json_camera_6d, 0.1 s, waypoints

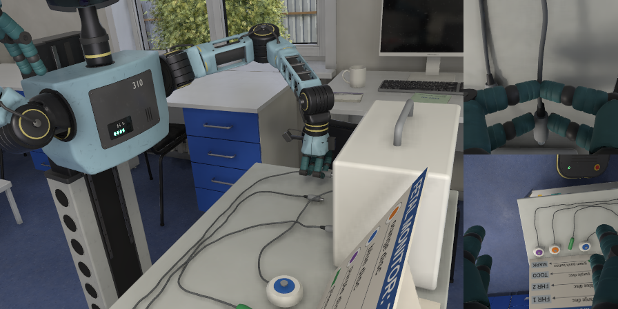R -328 -103 558, 10 90 42, 55 -40 73, 112, tips 19 -66 131, 19 66 131, -19 66 131, -19 -66 131. L 228 64 1118, 9 90 42, 48 -41 78, 0, tips 19 5 108, 19 -6 108, -19 -12 107, -19 13 107. Base. Camera 1379, -10 -90 -42
{"right": {"position": [-0.328, -0.103, 0.558], "rotation": [-0.827, -0.157, 0.540, 0.553, -0.401, 0.731], "gripper": 0.112, "thumb": [0.019, -0.066, 0.131], "index": [0.019, 0.066, 0.131], "middle": [-0.019, 0.066, 0.131], "ring": [-0.019, -0.066, 0.131]}, "left": {"position": [0.228, 0.064, 1.118], "rotation": [-0.875, -0.133, 0.466, 0.477, -0.406, 0.780], "gripper": 0.000, "thumb": [0.019, 0.005, 0.108], "index": [0.019, -0.006, 0.108], "middle": [-0.019, -0.012, 0.107], "ring": [-0.019, 0.013, 0.107]}, "base": [0.000, 0.000, 0.000]}

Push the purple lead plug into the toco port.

{"right": {"position": [-0.328, -0.103, 0.558], "rotation": [-0.827, -0.156, 0.540, 0.553, -0.401, 0.731], "gripper": 0.112, "thumb": [0.019, -0.066, 0.131], "index": [0.019, 0.066, 0.131], "middle": [-0.019, 0.066, 0.131], "ring": [-0.019, -0.066, 0.131]}, "left": {"position": [0.210, 0.065, 1.050], "rotation": [-0.875, -0.137, 0.464, 0.477, -0.408, 0.779], "gripper": 0.000, "thumb": [0.019, -0.005, 0.100], "index": [0.019, 0.009, 0.095], "middle": [-0.019, 0.003, 0.095], "ring": [-0.019, -0.003, 0.095]}, "base": [0.000, 0.000, 0.000]}
